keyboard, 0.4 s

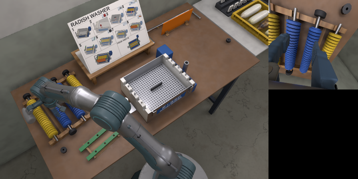R -381 1070 503, 0 100 0, -77 0 -64, 68. Base. Camera 1172, 0 86 52, 100 0 0

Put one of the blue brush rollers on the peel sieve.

> a29 r15 w16 i1
